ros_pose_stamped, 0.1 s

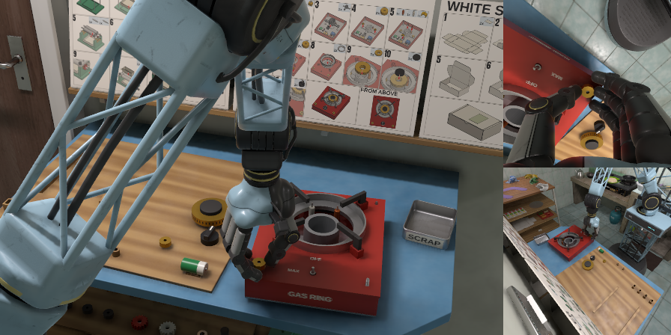R 560 -134 89, -1 1 -100, -63 78 1, 20, tips 0 -21 176, 30 15 177, 0 21 179, -30 15 177. Camera -261 -446 857, 78 31 -55, 37 -93 0
pose: {position: {x: 0.5604, y: -0.1344, z: 0.0886}, orientation: {x: 0.334, y: -0.942, z: -0.005, w: 0.002}}
gripper: {position: 0.0197}
thumb: {thumb_x: 0.0000, thumb_y: -0.0215, thumb_z: 0.1760}
index: {index_x: 0.0303, index_y: 0.0155, index_z: 0.1771}
middle: {middle_x: 0.0000, middle_y: 0.0215, middle_z: 0.1787}
ring: {ring_x: -0.0303, ring_y: 0.0150, ring_z: 0.1772}

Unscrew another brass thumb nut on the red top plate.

pose: {position: {x: 0.5609, y: -0.1334, z: 0.0891}, orientation: {x: 0.446, y: -0.895, z: -0.004, w: -0.002}}
gripper: {position: 0.0058}
thumb: {thumb_x: 0.0000, thumb_y: -0.0215, thumb_z: 0.1756}
index: {index_x: 0.0303, index_y: 0.0160, index_z: 0.1769}
middle: {middle_x: 0.0000, middle_y: 0.0201, middle_z: 0.1782}
ring: {ring_x: -0.0303, ring_y: 0.0159, ring_z: 0.1769}
